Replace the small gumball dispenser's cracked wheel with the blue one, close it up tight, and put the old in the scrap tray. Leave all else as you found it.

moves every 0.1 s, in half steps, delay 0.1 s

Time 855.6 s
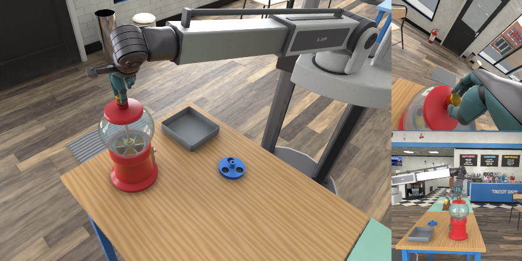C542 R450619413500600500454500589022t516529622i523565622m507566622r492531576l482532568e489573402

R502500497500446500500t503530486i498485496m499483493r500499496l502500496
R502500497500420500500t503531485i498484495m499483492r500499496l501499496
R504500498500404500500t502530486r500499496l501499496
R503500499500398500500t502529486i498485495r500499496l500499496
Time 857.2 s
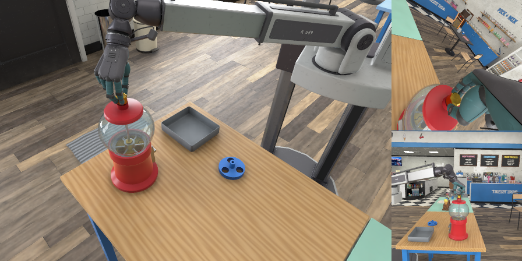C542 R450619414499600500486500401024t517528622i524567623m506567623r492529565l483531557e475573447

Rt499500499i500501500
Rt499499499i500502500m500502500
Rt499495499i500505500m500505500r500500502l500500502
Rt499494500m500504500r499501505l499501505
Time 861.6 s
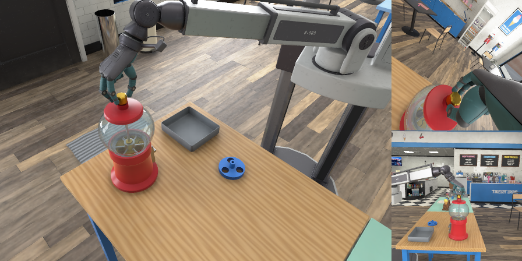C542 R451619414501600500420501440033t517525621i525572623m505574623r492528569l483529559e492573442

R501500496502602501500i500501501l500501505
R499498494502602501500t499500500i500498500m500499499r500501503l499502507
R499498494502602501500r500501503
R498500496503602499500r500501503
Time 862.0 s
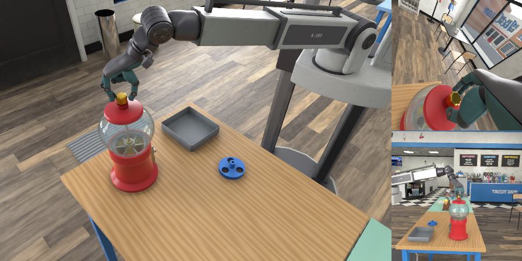C542 R451619413500600499402501521036t515522622i524573623m506573623r491530576l482532568e501573422

R499500497503602499500r500501502
R498500499503602499500
R497500501503590499500t500502500i500499500m500498500l501500501
R497500498503564499500t500504500i500497500m500496500
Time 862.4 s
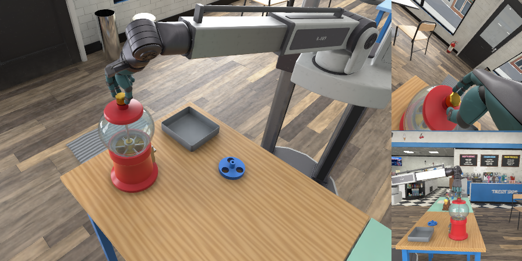C542 R450619413499600499441500581035t515523622i524572623m506572622r491531578l482532570e492573405

R498500499503538499500
Rt500504500i500497500m500496500
R501500498t500499500i500497500m500496500
Ri500497500
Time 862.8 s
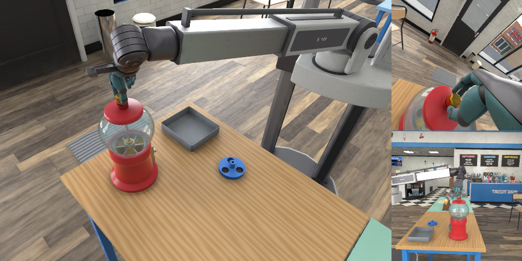C542 R450619413499600500456500590028t515525622i524569623m506567622r492531578l482532570e488573402

R501500498501492498500i500497500
R502500497501478498500t501508498m500497499
R502500497498456499500t503529489i498488497m500486494r500499497l501500498
R502500497498426499500t506545475i497478492m499477488r500499496l501499496
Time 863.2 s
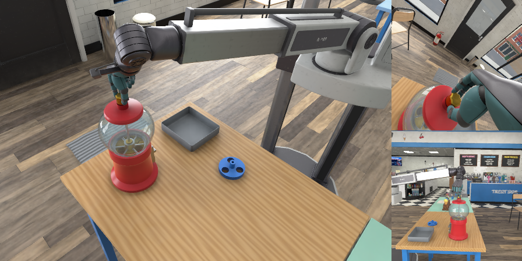C542 R450619413500600500445500584025t516527621i524567623m506566623r492531578l482532570e489573403

R504498498500406500500t506544474i497475491m499475487r500499496l502499496
R504498498499400502500t507546470i497472489m498473485r500499496l502499496
R501498498499400502500t508547467i496469487m499471484r500499496l502500496
R503498499499400502500t507545470i497470488m500473485r500499496l501499496
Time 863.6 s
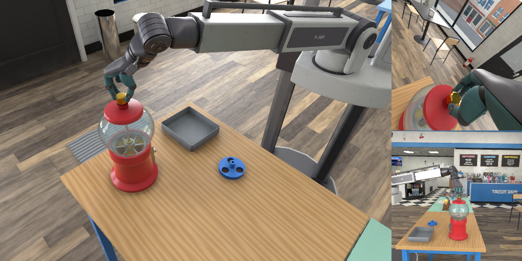C542 R451619413500600501402500520020t516531620i522567623m505564622r492530573l484531564e501573422

R503498499497400501500t505539477i499476492m500478489r500499496l501499496
R503498499498400499500t503532484i498480494m500482492r500499496l500499496
R503498499500400500500t501525489i499484496m501486494r500499496
R501498498498400499500t499516494i499488497m503491496r500499496l500500498
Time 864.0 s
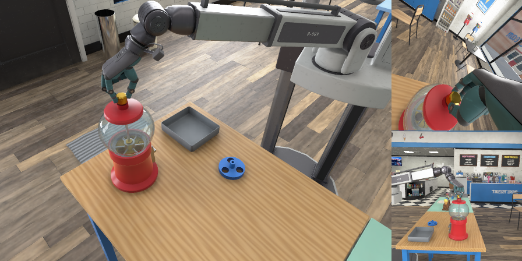C542 R451619414500600501410500455020t516531620i523568623m503564622r492529569l484530559e498573435

R501498498498398499500t498507498i499493499m502494498r500500496l500501498
R501498498498398499500t498504499i499495499m502496499r500500496
R502498497499412497500t500503499i499497499m500497499r500500499
R502498497499436497500t501501500i500499500m499499500r500500502l500500501
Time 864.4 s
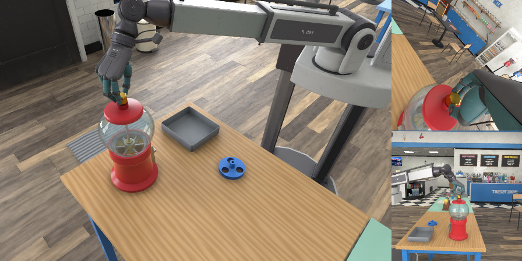C542 R450619414499600500471500404023t514529621i524568623m506566623r492528565l483530557e479573447

R502498497499462497500i500501500m499500500
Rt501501499
Rt501501499i500501500m500501499l500499501
R501500498500500500500t501500499i500501500
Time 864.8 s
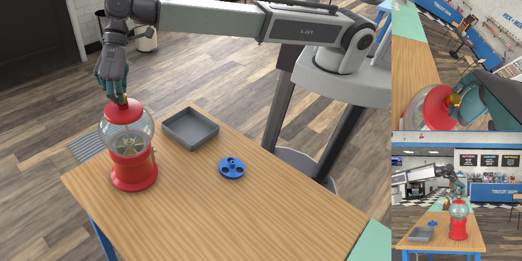C542 R450619414500600500488500401026t515528621i524569623m505567623r492528568l483530558e474572447

Rt501496499i500504500m500504499
Rt501493500i500505500m501506500r500500503l500501505
R501500498501508498500t500494501r499501506l500501505
R501500498501524498500t500498502i500501500m501502501l500502509
R501500498500550500500t499500501i500499500r500501503
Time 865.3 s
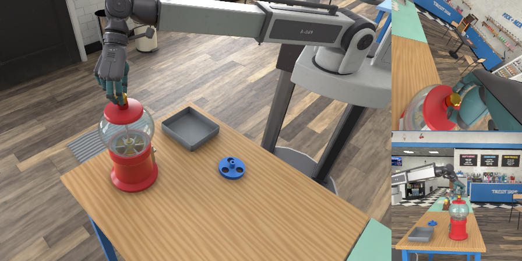C542 R450619414500600500483500401037t516522621i524574623m506573622r492529572l483530562e476572447

R503500499500582500500r500501503l500501503
R504500498500604500500r500501502l500501502
R501500496502612501500r500501502l500501502
R499498494501600503500t500503500i500497500m500496500r500501502l500501504
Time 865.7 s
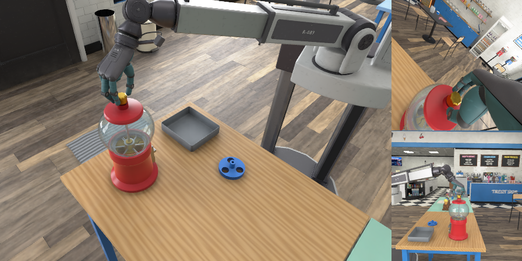C542 R451619414501600500435501424036t515522622i524573623m506573623r492530576l483531567e489573444

R496496495501572503500t500504500i500495500m500494500
R498498496501542503500t500504500i500495500
Rt500504500i500495500m500496500
R501500498t500499500i500499500m500499500
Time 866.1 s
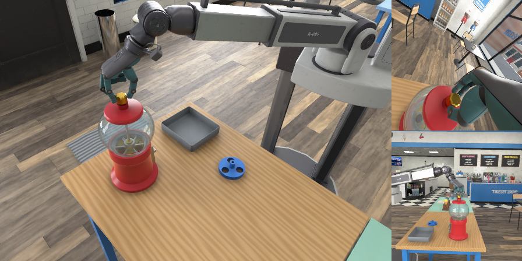C542 R450619413500600499405500470028t515525622i524569623m506567623r492531578l482532570e498573434

Rt502520494i498490498m500489496r500500497l500500499
R501500498502494501500t505540479i497479493m499478489r500499496l501499497
R501500498500484500500t509551464i496470487m499470482r500499496l501499496
R502498501500468500500t507547468i496473489m499473484r500499496l502499496
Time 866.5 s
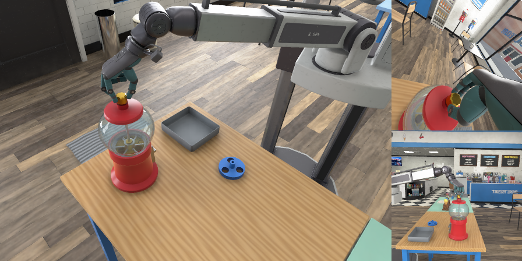C542 R450619413500600500405499470022t516529621i523565623m506565623r492531577l482532569e499573434

R502498501500446500500t506546471m500473486r500499496l502499496
R502498501501432498500t504541475i495476491m500475487r500499496l501500496
R500498500500426500500t503535481i492482494m500478490r500499496l501499496
R497498501500434500500t501520492i496491498m500487495r500500499l500500499
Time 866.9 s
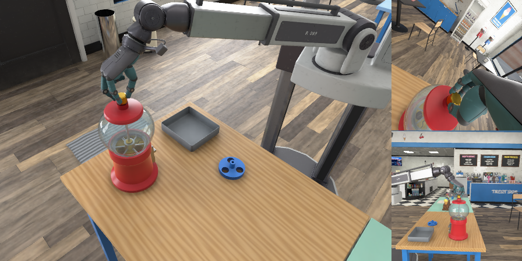C542 R451619413500600500426500432018t517531621i526563622m505566623r492530572l484531562e491573443

R496500502500454500500t499502499i503498499m499498499r500501502l500500502
R497500501498474499500t499499500i503500499m497499499
Ri502501500m499500499
R498500499500496500500t499500500i502501500l500500501
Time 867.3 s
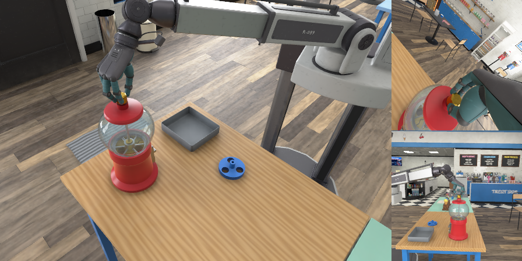C542 R451619413500600499450499414022t517528621i528564622m506568623r492530573l483530563e485573446

Rm500501500
Rt500497499i502503500m500504500
Rt499492500i499508501m500508500r500500502l500501503
Ri498508501m500506500r499501503
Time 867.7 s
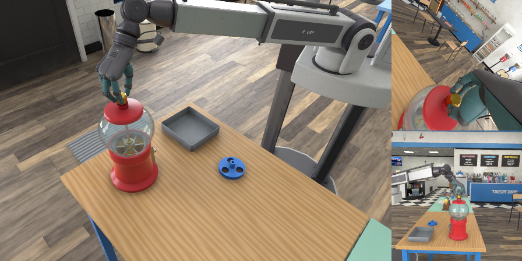C542 R450619413500600500451499413027t517527621i530566622m506571623r492530574l483530564e485573446

Rt499497501i497505501m501502500
R499492497t499497501i496506500m501503500r500501502l499500503
R499484497t499495501i496508500m500506500l499500503
R501478498t500494500r500500501
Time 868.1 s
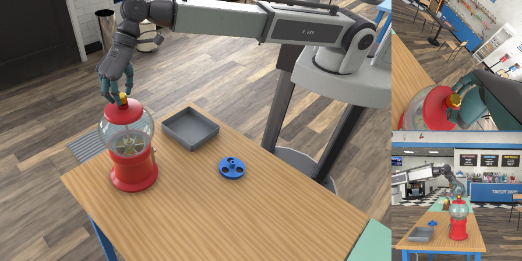C542 R450617413500600500451499413041t515520622i526575623m506576623r491531577l483531568e485571446

R500476500t500496500m500502500l500502503
R500484500l500501501
Rl500501501
hold
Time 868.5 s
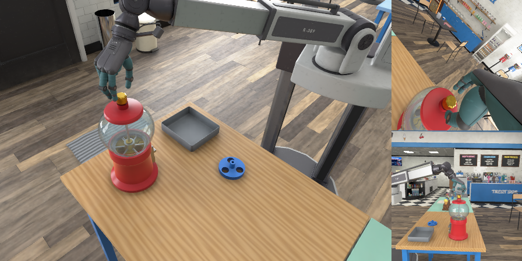C542 R450614413500600500451499413050t515515622i524580623m506580623r491531578l482532570e485568446

hold
Rt500499500i500501500
Rt500494501i498507500m499491498
Rt500485501i495515498m498474487
Rt500479500i494520496m499463473
Rt500481499i494516496m501471473
Rm501484482
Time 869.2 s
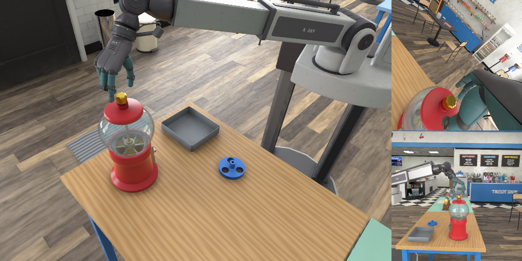C542 R450614413500600500451499413060t515498623i519598621m505548605r491531578l482532570e485568446

Rm501494492
Rm501496492
hold
R499502497501510498500t500504500i499497501
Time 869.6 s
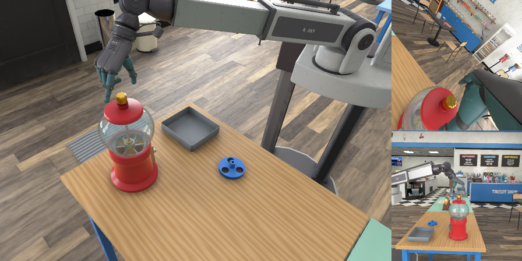C542 R450614413500600500451499413066t515490622i516603619m506537589r491531578l482532570e485568446

R499504497501524498500t500507500i499494502
R501508498500546500500t500510500i500491503
R503512499500576500500t500510500i500490503
R504516498500594500500t500511500i500490502
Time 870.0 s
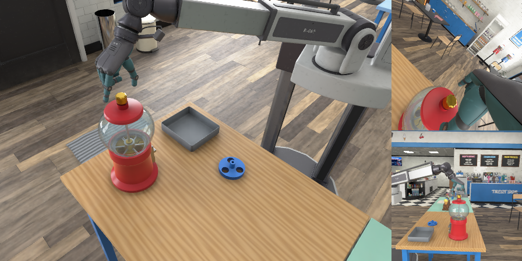C542 R450615414500600500435500424055t515497622i515597620m507536587r491531578l482532570e489569444

R501516496502600501500t500511500i500490502
R498514496502586501500t500510500i500489501
R495508497501560503500t500508500i500489501
R497504498502536501500t500506500i500489500
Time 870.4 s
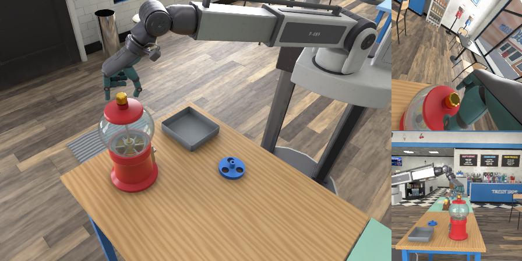C542 R450618414501600499402501483036t515510622i515584623m507536587r491531578l482532570e500572431

Rt500505500i500490500
Rt500505500
R501500498502500501500t500506500i500494500
Rt500507500i500494500
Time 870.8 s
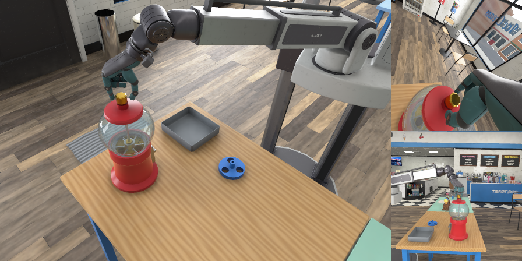C542 R450619413500600500400500499022t515517622i515572623m507536587r491531578l482532570e500573427

Rt500508500
Rt500504500
Rt500505500i500499500
Rt500502499i500497499
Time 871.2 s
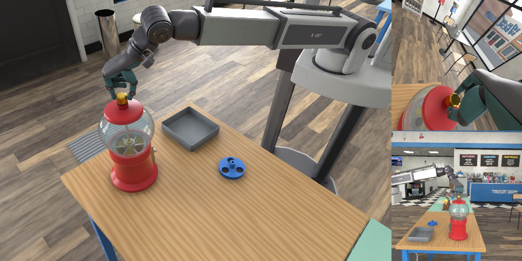C542 R450619413500600500400500499012t515525622i515567623m507536587r491531578l482532570e501573427

Rt501507498i501492499m500499498r500499498l501500499
Rt501511496i502486497m500498496r500499496l501499496
Rt501513496i502485497m500498496l502499496
Rm500498496r500499496l502499496
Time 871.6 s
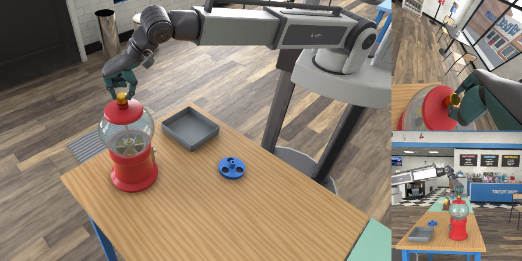C542 R450619413500600500400500499008t515527622i515565623m507535584r491531575l483531567e501573427

Rm500498496r500499496l502500496
Rm500498496r500499496l501499496
Rm500499496r500499496l501499496
Rm500499496r500499496l500499496
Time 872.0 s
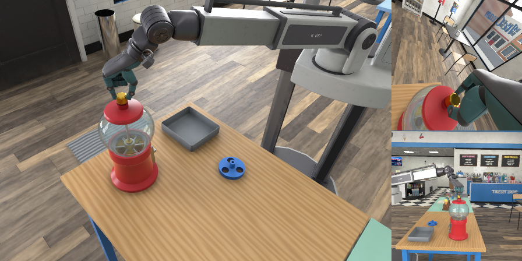C542 R450619413500600500400500499007t515527622i515565623m507533579r492529571l484530561e501573427

R501500498500492500500m500499496r500499496
R501500498500476500500m500499496r500499496l500501498
R501500498500464500500m500499496r500500496
R501500498500458500500
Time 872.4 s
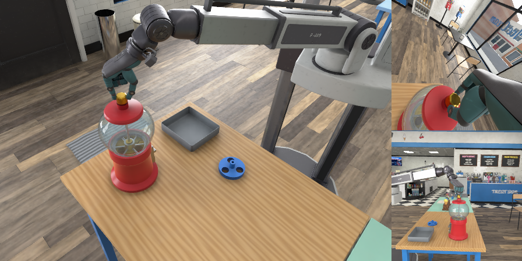C542 R450619413500600500401500487007t515527622i515565623m507532575r492528568l483530558e500573429

R501500498500452500500m500500497r500500496l500501499
R501498498498444499500
R503498499498438499500
R503498499500434500500m500501498
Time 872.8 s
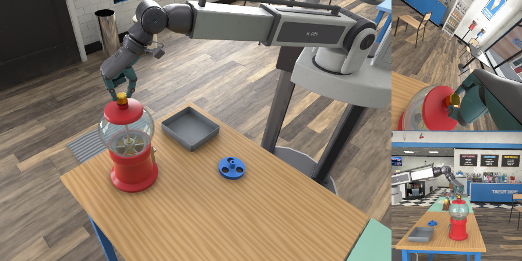C542 R450619413500600500416500445007t515527621i515566623m507532571r492528565l483531556e495573439

R502498501500434500500
R500498500500432500500
R501498498498438499500
R501498498499450497500
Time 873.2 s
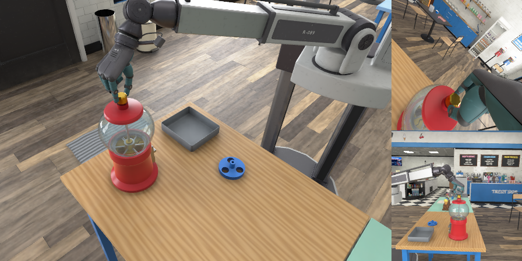C542 R450618413499600500452500412007t515527621i515565623m507533570r492528565l483531556e484573445

R500492500501468498500
R501484498500486500500
R501484498
hold
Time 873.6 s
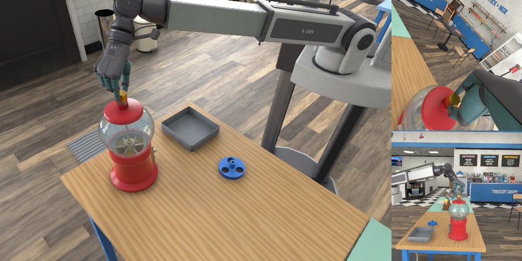C542 R450616413499600500466500406007t515527621i515565623m507533570r492528565l483531556e480571446

hold
hold
R500468500500506500500
R502444508500514500500
R511456541501522498500
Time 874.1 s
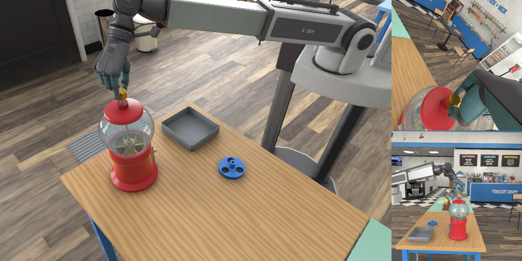C542 R450613413500600500464500407007t515527621i515565623m507533570r492528565l483531556e481568447

R518488574500528500500
R519524587500528500500
R517550583500528500500
R516566578500530500500
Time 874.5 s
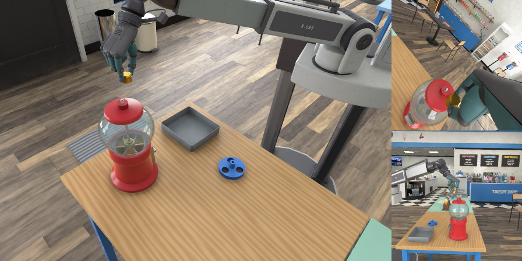C542 R454612429500600499445499417007t515527621i515565623m507533570r492528565l483531556e491569461

R518572574501532498500
R516578570503530499500
R513584564502530501500
R511592553502530501500
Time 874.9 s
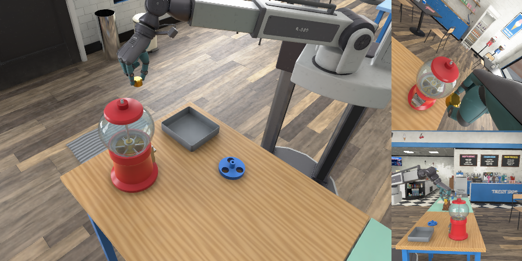C542 R457628446500600499427500432007t515527621i515565623m507533570r492528565l483531556e501584472

R510598543503530499500
R507602529503530499500
R503604517500532500500
R502606504500532500500
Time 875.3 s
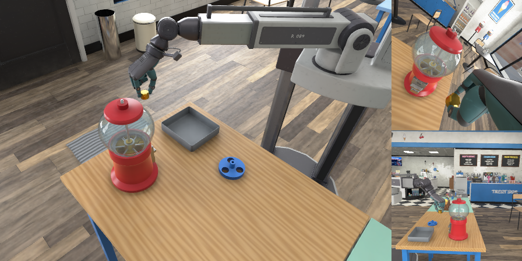C542 R459650455500600500413500451007t515527621i515565623m507533570r492528565l483531556e507603474

R501608496502530501500
R499608487502528501500
R498606484502528501500
R498604484502530501500
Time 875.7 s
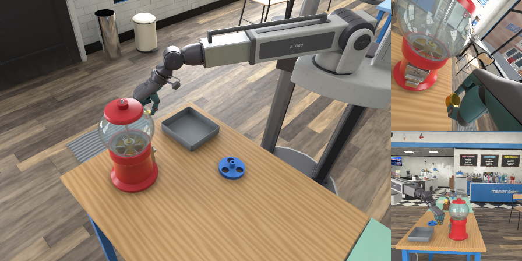C542 R459674454500600499404500472007t515527621i515565623m507533570r492528565l483531556e509623468

R497598486500528500500
R498588489500524500500
R499576494502518501500t501509498i502489498
R499556497502510501500t500503499i500496499r500500499
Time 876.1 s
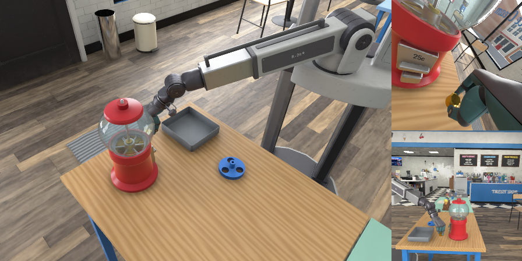C542 R458693452500600499401500489007t515527621i515565623m507533570r492528565l483531556e509636463

R501534498t500500499i500501500r500500501
R501516498t500500499r499500500
Ri500502500r500500499
Rt501500500r500500499
